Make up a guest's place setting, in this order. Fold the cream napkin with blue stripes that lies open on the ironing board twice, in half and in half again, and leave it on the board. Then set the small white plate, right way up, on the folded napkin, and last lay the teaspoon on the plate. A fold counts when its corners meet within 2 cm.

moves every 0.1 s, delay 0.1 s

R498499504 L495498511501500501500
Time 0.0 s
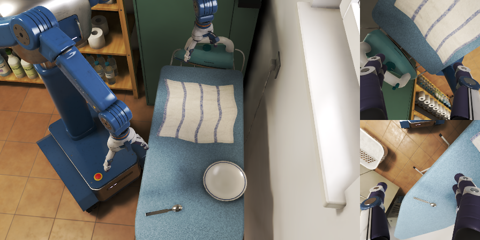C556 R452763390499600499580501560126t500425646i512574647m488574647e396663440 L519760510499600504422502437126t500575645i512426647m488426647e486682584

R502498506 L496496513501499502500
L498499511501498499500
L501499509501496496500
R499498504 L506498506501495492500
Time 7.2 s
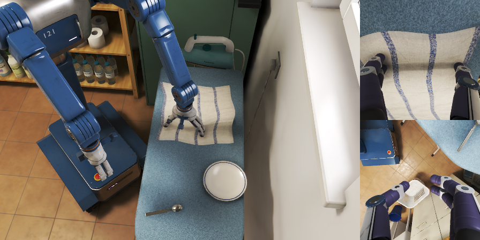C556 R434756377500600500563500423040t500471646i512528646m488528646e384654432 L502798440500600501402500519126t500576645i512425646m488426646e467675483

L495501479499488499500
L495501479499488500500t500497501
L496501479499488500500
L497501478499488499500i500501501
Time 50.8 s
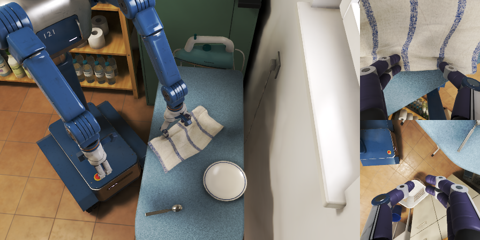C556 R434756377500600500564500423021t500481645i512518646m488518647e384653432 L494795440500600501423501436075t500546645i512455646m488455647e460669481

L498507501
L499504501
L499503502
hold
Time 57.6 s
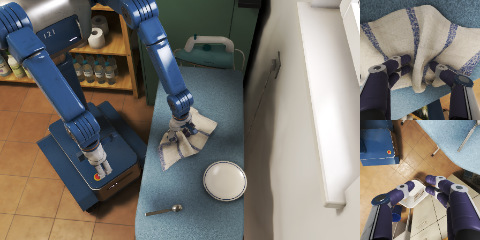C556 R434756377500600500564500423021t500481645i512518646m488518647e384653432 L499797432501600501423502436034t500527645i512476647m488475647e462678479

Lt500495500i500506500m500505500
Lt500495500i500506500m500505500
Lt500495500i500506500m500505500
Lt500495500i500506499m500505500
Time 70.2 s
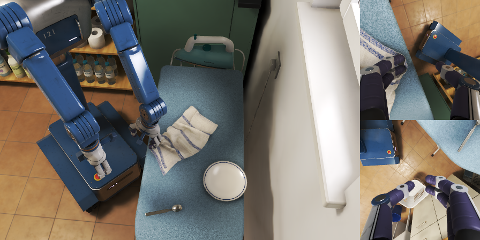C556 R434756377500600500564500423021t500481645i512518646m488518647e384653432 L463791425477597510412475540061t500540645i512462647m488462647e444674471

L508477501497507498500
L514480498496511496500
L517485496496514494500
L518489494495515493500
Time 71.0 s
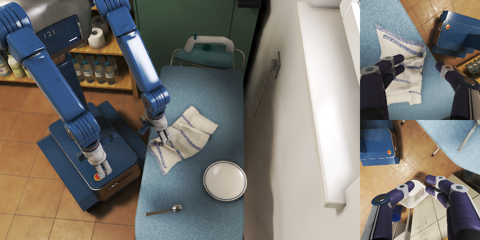C556 R434756377500600500564500423021t500481645i512518646m488518647e384653432 L477778422495600503429494570061t500540645i512462647m488462647e443665475

L507495498497508496500
L502497499
hold
L497499501500501500500
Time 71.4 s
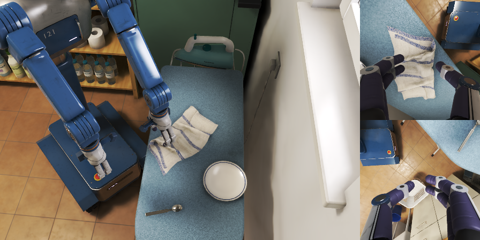C556 R434756377500600500564500423021t500481645i512518646m488518647e384653432 L481777420500600500436500577061t500540645i512462647m488462647e443664475

hold
L497499502
L497503501
L498508499499500500500
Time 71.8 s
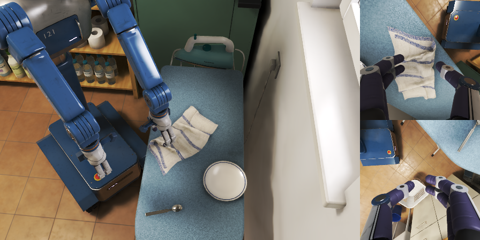C556 R434756377500600500564500423021t500481645i512518646m488518647e384653432 L481777420500600500437500577061t500540645i512462647m488462647e443664475

L498516496
L498522494
L499527494499500500500
L499528494
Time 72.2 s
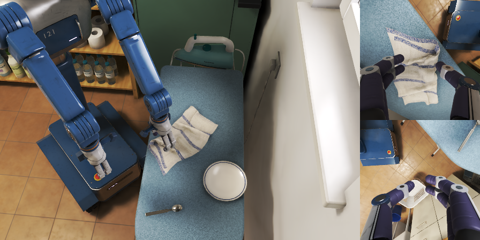C556 R434756377500600500564500423021t500481645i512518646m488518647e384653432 L481785418500600500436500577061t500540645i512462647m488462647e446672472

L498525496
L498520498
L498514500
L497509501
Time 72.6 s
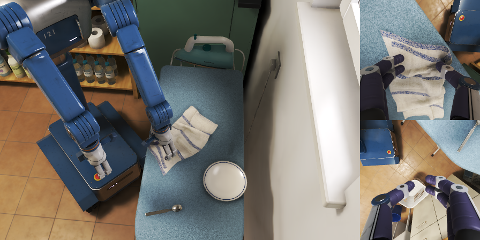C556 R434756377500600500564500423021t500481645i512518646m488518647e384653432 L482796416501600500436501577061t500540645i512462647m488462647e449680471

L497505501
L497502501
L497502502i500499500
hold
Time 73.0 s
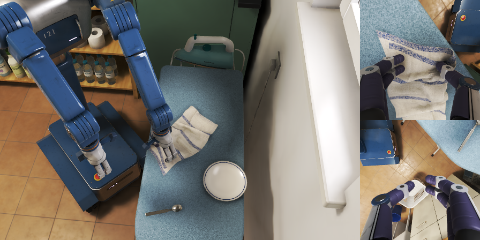C556 R434756377500600500564500423021t500481645i512518646m488518647e384653432 L482798415501600499436501577061t500540645i512462647m488462647e450682470

Lm500499500
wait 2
L497501500
L496501498
L496501495
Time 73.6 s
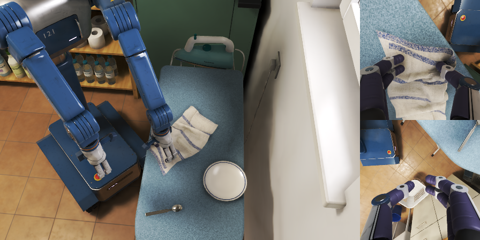C556 R434756377500600500564500423021t500481645i512518646m488518647e384653432 L482798415501600499436501577062t500540645i512462646m488462647e449682470

L495501493
L494501492
L494501491
L495501492
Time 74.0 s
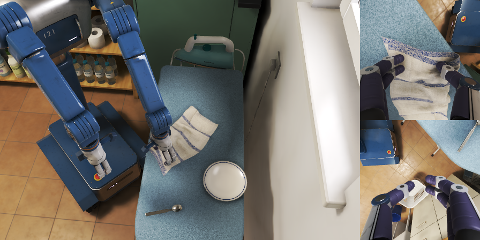C556 R434756377500600500564500423021t500481645i512518646m488518647e384653432 L481798412501600500436501577062t500541645i512462646m488462647e449684469

L495502494
L495502496t500498500
L495502498
Lt500497501i500498501
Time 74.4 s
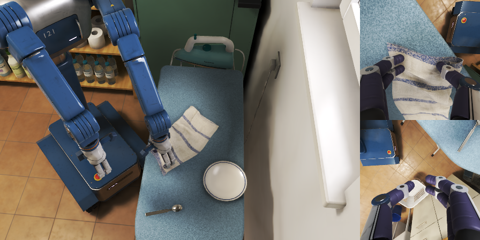C556 R434756377500600500564500423021t500481645i512518646m488518647e384653432 L481798409501600499436501577062t500541645i512462646m488462646e449687469

L496501500
L496496501
L496492501t500497500i500499500
L497492501t500499500
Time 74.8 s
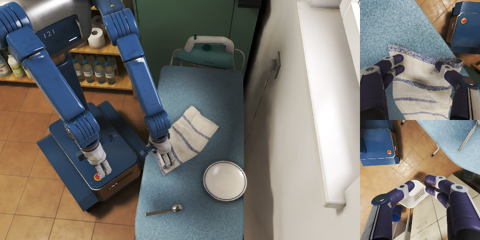C556 R434756377500600500564500423021t500481645i512518646m488518647e384653432 L481797408501600500436501577061t500538646i512460647m488461647e449687469

Lt500501499i500501499
hold
hold
L497495504500499500500t500501500
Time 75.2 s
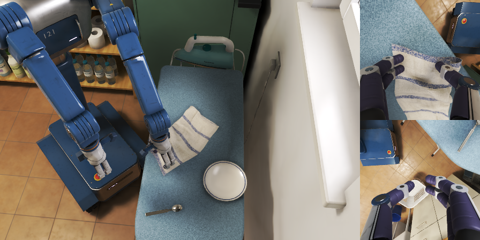C556 R434756377500600500564500423021t500481645i512518646m488518647e384653432 L481795408501600499436501577061t500539645i512461646m488461647e448685469

L498491505500496500500
L498486507500493500500
L500482510500489500500
L502480512500485501500
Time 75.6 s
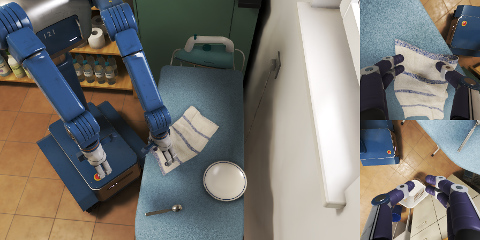C556 R434756377500600500564500423021t500481645i512518646m488518647e384653432 L482791409502600499430502571061t500539645i512462646m488461647e448682469

L504480513500481501500
L505483514500478500500
L506487515500476500500
L507490515500475501500
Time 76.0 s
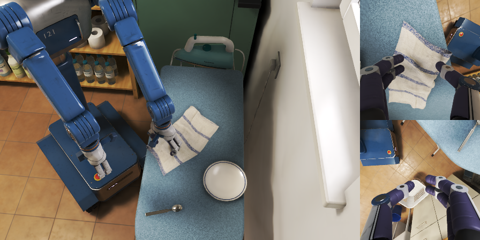C556 R434756377500600500564500423021t500481645i512518646m488518647e384653432 L485783415502600499410502543061t500540645i512462646m488461647e448672473

L507492516500474501500
L508493517499474500500
L507494516499475500500
L507493516500474500500
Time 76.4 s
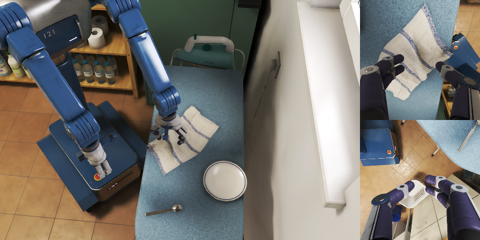C556 R434756377500600500564500423021t500481645i512518646m488518647e384653432 L490781421501600499400501504061t500540645i512462646m488461647e451668477

L507493516500474501500
L508492516500473501500
L509493516500473500500
L508493516500474500500
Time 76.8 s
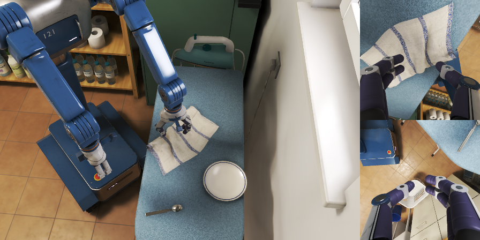C556 R434756377500600500564500423021t500481645i512518646m488518647e384653432 L494778428501600500406500465061t500540645i512462646m488461647e454664480

L508493515500475500500
L506494514500478500500
L505495512500481500500
L503496509500487500500
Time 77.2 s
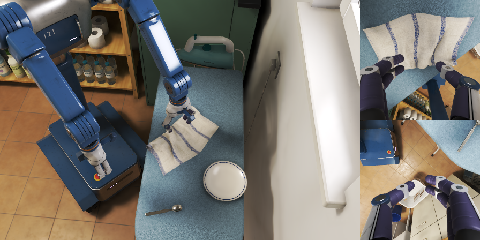C556 R434756377500600500564500423021t500481645i512518646m488518647e384653432 L497776433500600499423500436061t500540645i512462646m488461647e457661484

L502497506500492500500
L500498504500496500500
hold
hold
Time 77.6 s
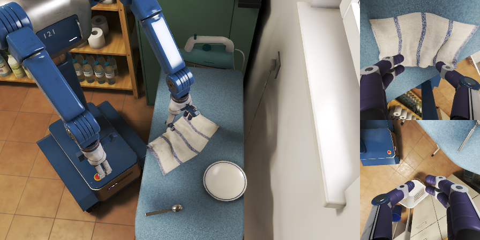C556 R434756377500600500564500423021t500481645i512518646m488518647e384653432 L498775435500600500429500430061t500540645i512462646m488461647e458660485

L496502502500500500500t500495500i500505500m500505500
L495507504
L493513505i500505500m500505500
L491518507500500500500t500496500i500503500m500503500
L488523508501499499500t500488498i500509499m500509499
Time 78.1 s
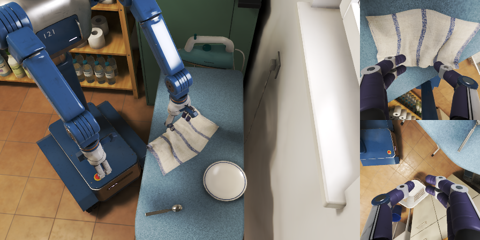C556 R434756377500600500564500423021t500481645i512518646m488518647e384653432 L497779436500600500429500430053t500535646i512466646m488465647e458661484

L487527509t500499500i500501500m500501500
L488526508t500502500
L491522507
L493519506
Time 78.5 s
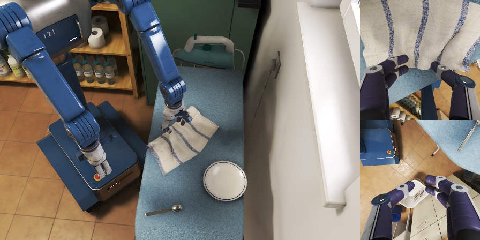C556 R434756377500600500564500423021t500481645i512518646m488518647e384653432 L492791439501600501430502429047t500532645i512469646m488468647e458667481

L495515504
L497511502
L498508501
L498505501
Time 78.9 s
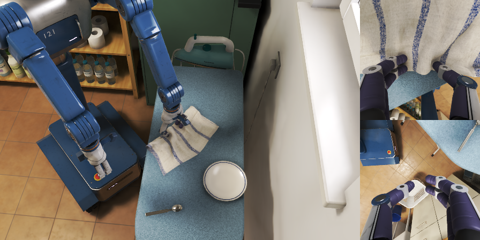C556 R434756377500600500564500423021t500481645i512518646m488518647e384653432 L491798440501600501430502429049t500534645i512468646m488467647e459671479

L498504502
hold
Lt500502501
L498504502501499500500i500499500
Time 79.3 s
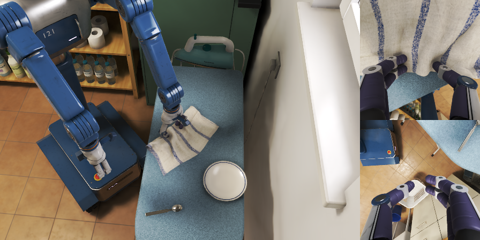C556 R434756377500600500564500423021t500481645i512518646m488518647e384653432 L491798440501600500430501429049t500533645i512467646m488467646e459671479

hold
hold
Lt500496501i500504500m500505500
hold
Li500505500
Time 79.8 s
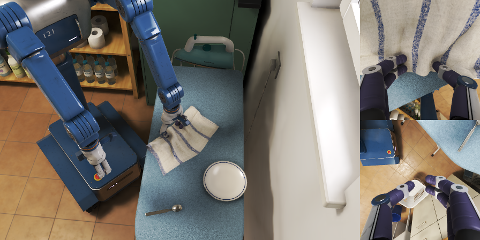C556 R434756377500600500564500423021t500481645i512518646m488518647e384653432 L491798440501600500430501428049t500533645i512467646m488467646e459671479

L499504502t500498500i500505500m500505500
Lt500501500i500505500m500505500
Li500505500
Li500504500m500505500
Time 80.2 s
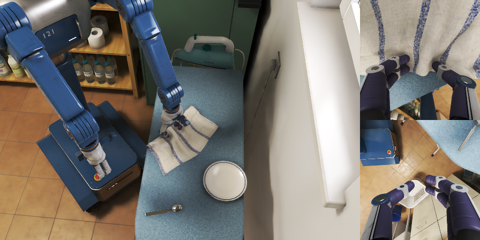C556 R434756377500600500564500423021t500481645i512518646m488518647e384653432 L491798440501600500430501428042t500533645i512474646m488473646e459671479

Li500504500
Li500504500m500505500
Li500504500m500505500
Li500504500m500505500
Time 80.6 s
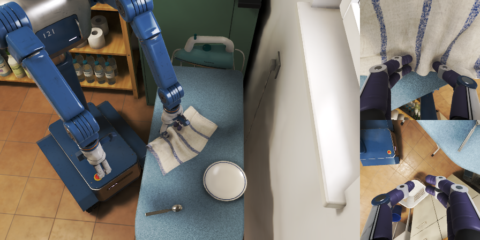C556 R434756377500600500564500423021t500481645i512518646m488518647e384653432 L491798440501600501430501428039t500533645i512479646m488477646e459671479

Li500504500m500505500
Li500504500m500505500
Li500499500m500505500
Li500499500m500505500
Lt500496499i500502499m500502499
Lt500492498i500506498m500505498
Lt500488498i500509498m500507498
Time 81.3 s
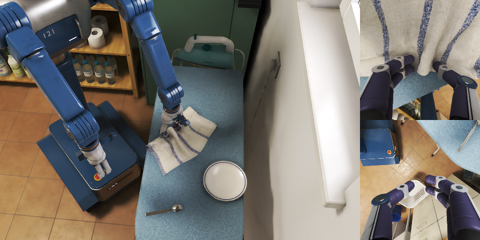C556 R434756377500600500564500423021t500481645i512518646m488518647e384653432 L491798440501600501430501428034t500533645i512482646m488482646e459671479

Lm500506498
Lt500491499i500505499m500505499
Lt500493499i500505499m500505499
Lt500494499
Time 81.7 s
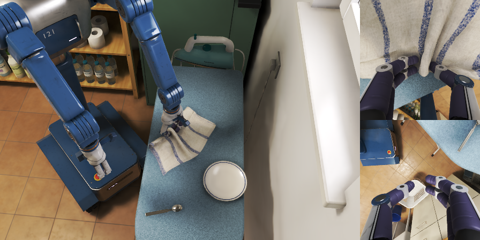C556 R434756377500600500564500423021t500481645i512518646m488518647e384653432 L491798440501600501430501428018t500524643i512490644m488489644e459672479

Lt500494499i500504499m500504499
R500499502 Li500503500m500503500
Lt500495500m500503500
Lt500495500i500503500m500503500
L498501502t500494499i500504499m500505499
L498500502t500494499i500505499m500505499
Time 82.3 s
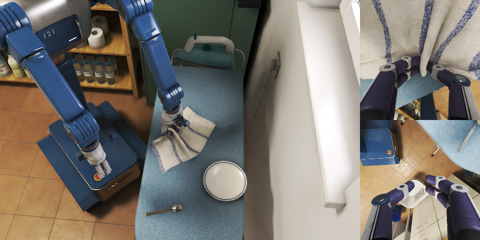C556 R434756377500600500564500423021t500481645i512518646m488518647e384653432 L491798440501600501430502428005t500517642i512496643m488494644e459672479

L499499502t500494499i500504499m500505499
Lt500495499i500504499m500504499
Lt500495499i500504500m500505499
Lt500495499
Li500504499m500505499
Lt500494498i500505498
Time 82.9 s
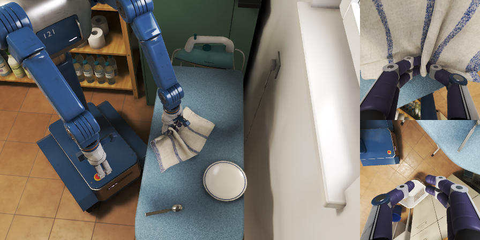C556 R434756377500600500564500423021t500481645i512518646m488518647e384653432 L491798440502600501430502428000t500514643i512499644m488498644e459671479

Lt500493498m500506498
hold
Li500505498
Li500506498
Lt500493497
hold
Lt500492497m500507497
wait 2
L497500502
L496499503
L495498505
L494498507i500506497
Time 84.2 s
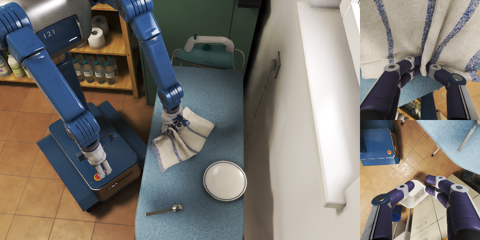C556 R434756377500600500564500423021t500481645i512518646m488518647e384653432 L491798441501600501430502428000t500513643i512500645m488499645e459671479

L493497509
L491497511
L490498513
L490499513
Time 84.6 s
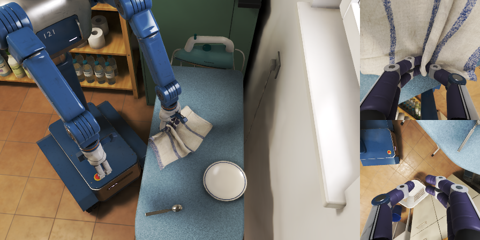C556 R434756377500600500564500423021t500481645i512518646m488518647e384653432 L489797444502600501430502428000t500513643i512500644m488499645e458668480

L490499512
L492499509
L493499507
L495499505
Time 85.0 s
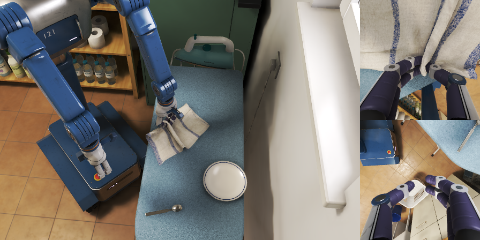C556 R434756377500600500564500423021t500481645i512518646m488518647e384653432 L485797448502600501430502428000t500513643i512500644m488499645e456666480

hold
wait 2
Lt500494497i500503498m500504498
Lt500501500i500492501m500493501
Lt500510502i500480502m500481502
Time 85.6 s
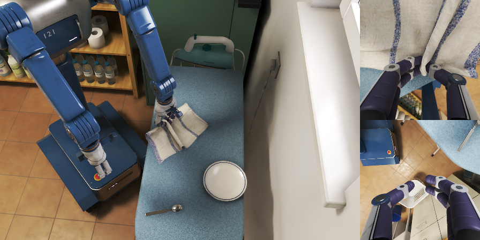C556 R434756377500600500564500423021t500481645i512518646m488518647e384653432 L485797449502600501430502428000t500513643i512500644m488498645e456666480

Lt500513502i500476502m500478501
Lm500482501
hold
hold
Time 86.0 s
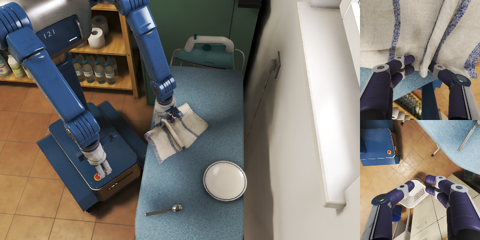C556 R434756377500600500564500423021t500481645i512518646m488518647e384653432 L485797449502600501430502428028t500524645i512479646m488479646e456666480

hold
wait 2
L498498500
L499497499
L500496496500501500500
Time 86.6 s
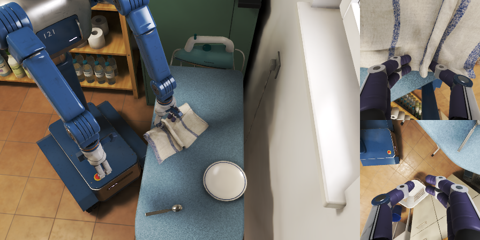C556 R434756377500600500564500423021t500481645i512518646m488518647e384653432 L485797449502600501430502428034t500526645i512475646m488475646e456665480

L501495493
L502496490499502500500
L503496487499502500500
L503497486500502500500
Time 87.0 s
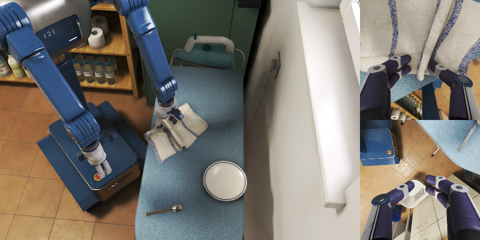C556 R434756377500600500564500423021t500481645i512518646m488518647e384653432 L486795445502600501429502430034t500526645i512475646m488475646e456666480

L504497485500503500500
L503498487500503500500
L502499489500503500500
L501499493
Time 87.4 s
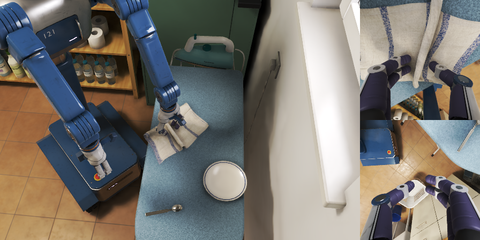C556 R434756377500600500564500423021t500481645i512518646m488518647e384653432 L489795439502600502426503432034t500526645i512475646m488475646e456668479

L500499496499501500500
L499499499
hold
hold
L498500502
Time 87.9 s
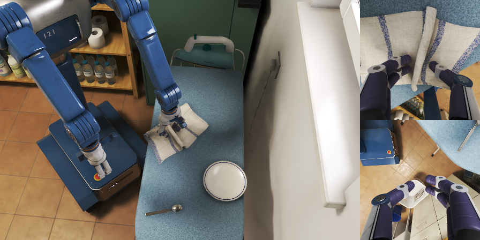C556 R434756377500600500564500423021t500481645i512518646m488518647e384653432 L489795437502600501425502434034t500526645i512475646m488475646e456670478

L499502502
L500503503
L500503503
L500502502
